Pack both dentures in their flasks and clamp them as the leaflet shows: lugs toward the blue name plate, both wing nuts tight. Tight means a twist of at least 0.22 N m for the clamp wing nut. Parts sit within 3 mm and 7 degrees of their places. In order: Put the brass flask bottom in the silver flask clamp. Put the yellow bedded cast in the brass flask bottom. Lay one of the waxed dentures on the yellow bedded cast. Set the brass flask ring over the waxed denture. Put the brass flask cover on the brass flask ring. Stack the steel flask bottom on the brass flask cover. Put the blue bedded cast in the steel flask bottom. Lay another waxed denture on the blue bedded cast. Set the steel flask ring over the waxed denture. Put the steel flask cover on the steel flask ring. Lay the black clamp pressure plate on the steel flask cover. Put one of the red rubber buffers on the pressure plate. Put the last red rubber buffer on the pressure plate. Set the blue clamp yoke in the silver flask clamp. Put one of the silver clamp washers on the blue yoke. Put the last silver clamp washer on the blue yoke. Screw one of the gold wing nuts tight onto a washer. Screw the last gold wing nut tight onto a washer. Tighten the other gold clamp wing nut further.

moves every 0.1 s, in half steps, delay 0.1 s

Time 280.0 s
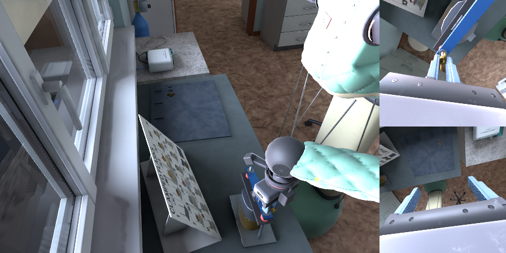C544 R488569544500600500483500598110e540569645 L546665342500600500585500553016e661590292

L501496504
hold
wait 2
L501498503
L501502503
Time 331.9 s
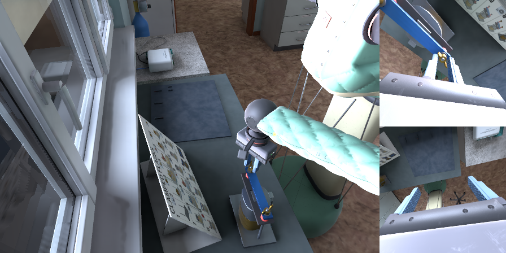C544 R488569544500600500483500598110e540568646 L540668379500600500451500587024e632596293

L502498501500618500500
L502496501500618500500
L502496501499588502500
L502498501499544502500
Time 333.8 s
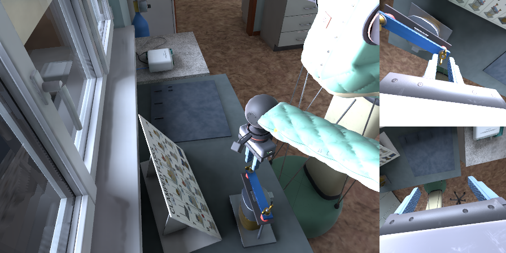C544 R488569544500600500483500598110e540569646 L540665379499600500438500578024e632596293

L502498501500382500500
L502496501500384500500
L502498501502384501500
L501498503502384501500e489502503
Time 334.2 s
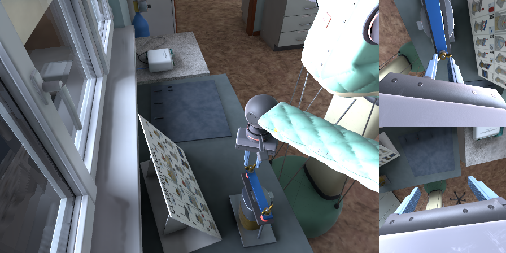C544 R488569544500600500483500598110e540568646 L540665379500600500400500506024e632596293

L502498501500382500500
L502496501500384500500
L502498501500384500500
L502498501500382500500
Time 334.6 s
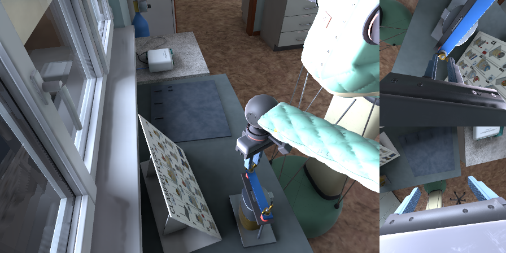C544 R488569544500600500483500598110e540568646 L540665379500600500428500430024e632597293

L502498501500382500500e489502501
L502498501500394500500
L501510503500446500500
L503522503500508500500
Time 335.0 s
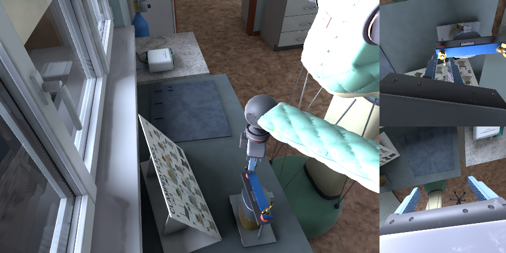C544 R488569544500600500483500598110e540569646 L540666379500600500488500401024e632597293

L502518501500566500500
L502506501500600500500
L502498501500616500500
L504498501500618500500e489494501
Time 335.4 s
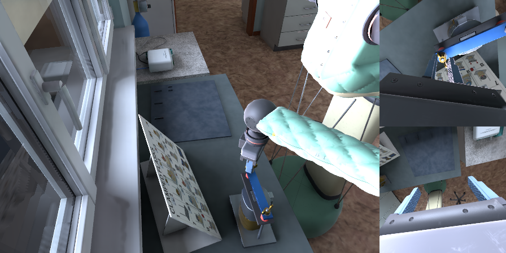C544 R488569544500600500483500598110e540569646 L540668379500600500442500419024e632598294

L504498501500618500500
L502496501500616500500
L502496501500618500500
L502496501499618502500
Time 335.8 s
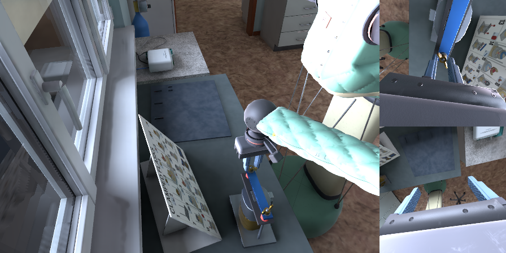C544 R488569544500600500483500598110e540569646 L540668379500600500400500499024e632597293

L502498501499618502500
L502498501498616499500e487496500
L502498501498618499500
L502496501500618500500
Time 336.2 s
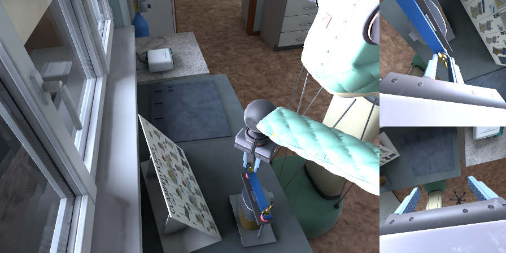C544 R488569544500600500483500598110e540568646 L540668379500600500433500574024e631596293

L502496501500618500500
L504496501500616500500
L504496501499618502500e486494504
L504494501500606500500
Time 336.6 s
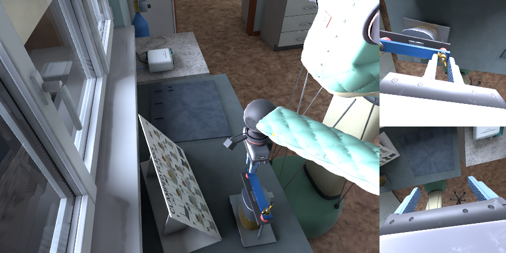C544 R488569544500600500483500598110e540568646 L540668379500600500510500600024e631595293

L502484501500556500500
L502474501500492500500
L502476501500434500500
L502490501500400500500
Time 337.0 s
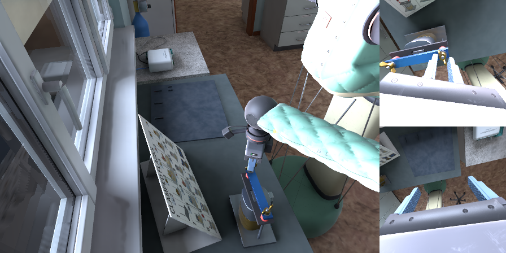C544 R488569544500600500483500598110e540568646 L540665379500600500516500599024e632594293

L502498501500386500500
L502498501500382500500e489504503
L502498501500382500500
L502496501500382500500
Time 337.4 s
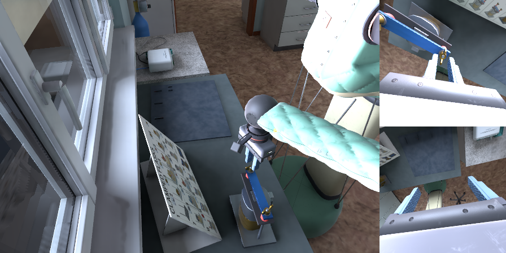C544 R488569544500600500483500598110e540568646 L540665379500600500447500585024e632595293

L502496501500382500500
L502498501500382500500e486502504
L502498501500384500500
L501496503500382500500
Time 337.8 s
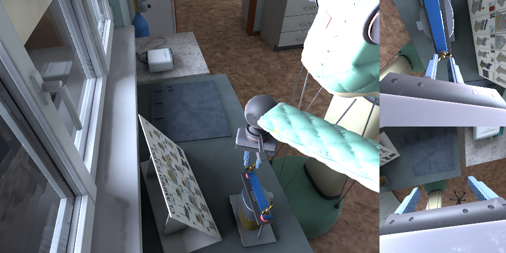C544 R488569544500600500483500598110e540568646 L540665379500600500401500517024e632595293

L502498501500382500500
L502498501500384500500
L502498501500382500500e492502499
L502496501500384500500
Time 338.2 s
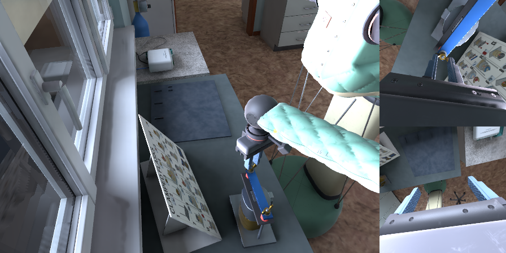C544 R488569544500600500483500598110e540568646 L540665379500600500422500438024e632596293

L502496501500382500500
L503500503500394500500
L501512503500446500500
L502522501500508500500
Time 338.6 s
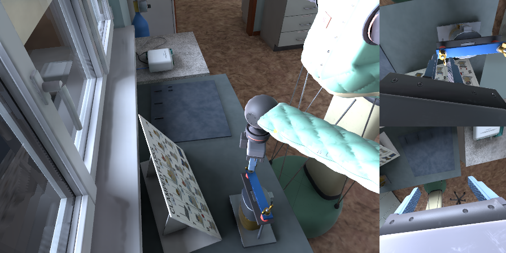C544 R488569544500600500483500598110e540569646 L540666379500600500487500401024e632597293

L502518501500564500500
L502506501499598502500e489498503
L502498501499614502500
L504496501500616500500
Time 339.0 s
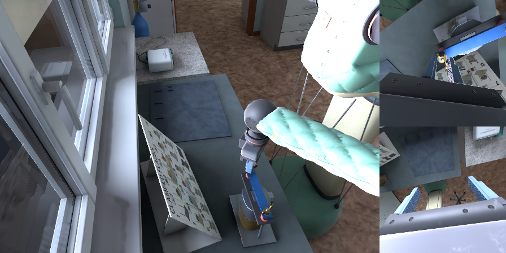C544 R488569544500600500483500598110e540568646 L540669379499600500442500419024e632598294

L504498501500618500500
L502498501500618500500
L502498501498616499500e485498501
L502496501498618499500
